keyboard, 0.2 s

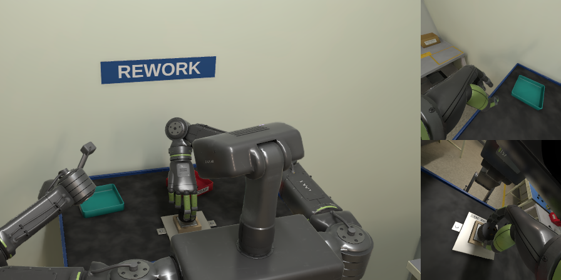R -19 803 1140, 1 100 0, 17 0 -99, 42, tips 15 18 124, 24 75 125, 7 75 125, -10 40 64, -21 39 58. L -322 735 1059, 16 79 59, 97 0 -26, 14, tips 15 -27 124, 15 -68 125, 6 -44 74, -10 -40 66, -21 -39 59. Base. Camera 867, 3 45 89, 100 -6 0

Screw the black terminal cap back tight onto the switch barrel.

R> f3 i1 e12 x16 thumb 1 2 -1 index 0 -1 0 middle 0 -1 -1 ring 0 0 -2 little 0 1 -1
